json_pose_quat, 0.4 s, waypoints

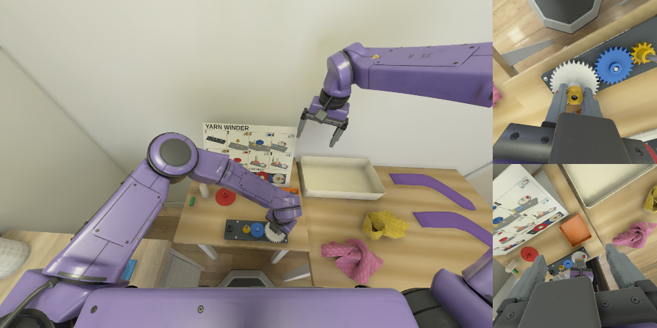R 520 -225 363, 0 0 -100, -42 -91 0, 94. L 325 -119 63, 0 1 -100, 67 75 0, 26. Base. Head 0 52. Camera 125 0 728, 62 0 -79, 0 -100 0
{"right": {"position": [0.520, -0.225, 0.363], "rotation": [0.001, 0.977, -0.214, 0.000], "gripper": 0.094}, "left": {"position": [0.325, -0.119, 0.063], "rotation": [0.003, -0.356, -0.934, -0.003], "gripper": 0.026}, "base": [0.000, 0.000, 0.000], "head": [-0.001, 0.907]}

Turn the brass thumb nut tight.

{"left": {"rotation": [0.001, -0.806, -0.592, -0.004], "gripper": 0.000}}
